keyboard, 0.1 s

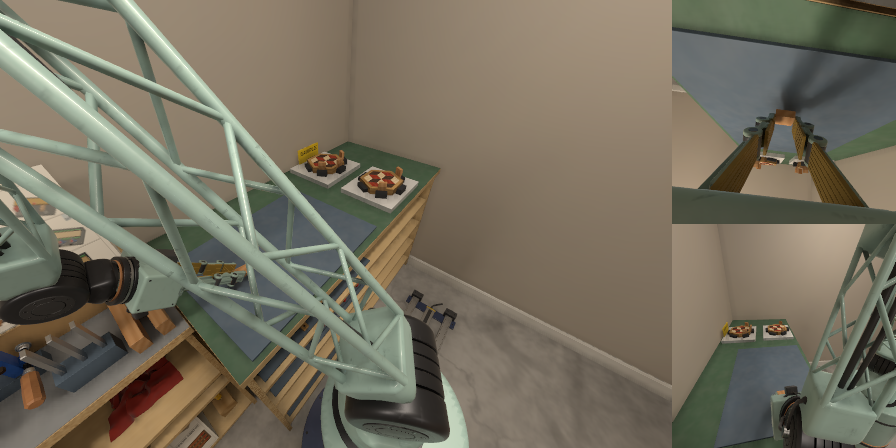R -302 532 397, 44 68 58, -80 0 61, 35. Base. Head -52 41. Camera 600, 0 66 75, 100 0 0

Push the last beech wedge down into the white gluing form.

> d5 r14 w5 k1 e1 j3 x8
